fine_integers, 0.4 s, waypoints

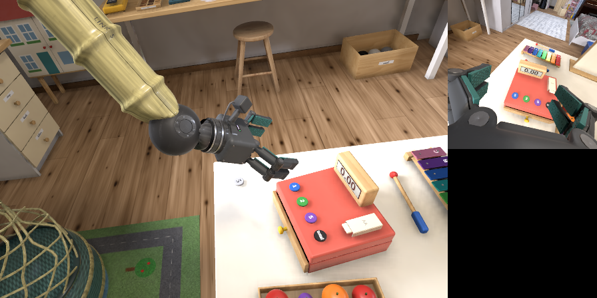R 718 -762 271, 74 -37 -57, -50 -86 -9, 112. Camera 372 -1005 697, 45 55 -70, 67 -73 -13
71786,-76184,27141,25380,-7492,13683,11191

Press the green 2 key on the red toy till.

73950,-81299,17151,23986,-11943,13983,11194
